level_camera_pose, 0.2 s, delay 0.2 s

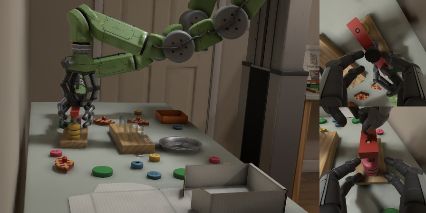R -259 369 1407, 9 53 -84, -99 0 -11, 47, tips 18 -32 147, 18 32 147, -18 32 147, -18 -32 146. L -238 288 1357, 0 100 0, -89 0 45, 35, tips 18 25 147, 18 -25 147, -18 -25 147, -18 26 146. Base. Camera 418, 1 21 98, 100 -7 0
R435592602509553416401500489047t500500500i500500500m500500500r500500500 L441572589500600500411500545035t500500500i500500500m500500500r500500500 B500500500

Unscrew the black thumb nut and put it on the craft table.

R436595602510553416401500488048i500501500m500499500r500498500 L441572589500600500420500560013t500491498i500511498m500510497r500490497
